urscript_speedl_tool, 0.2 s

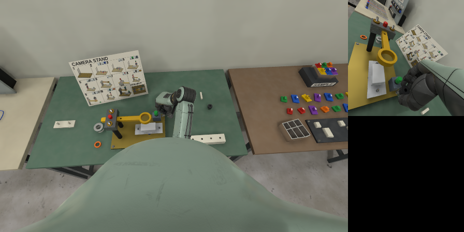R -53 788 474, 1 100 0, -78 1 62, 23, tips 20 33 149, 31 75 150, 8 75 150, -14 51 67. Base. Camera 942, 0 87 49, 100 0 0

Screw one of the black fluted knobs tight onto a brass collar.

speedl(in_tool([0.100, 0.175, -0.110, 0.00, 0.00, 0.00]), a=5)
rq_move(237)
set_thumb([0.000, 0.000, 0.000])
set_index([0.000, 0.000, 0.000])
set_middle([0.000, 0.000, 0.000])
set_ring([0.000, 0.000, 0.000])
set_base([0.000, 0.000, 0.00])
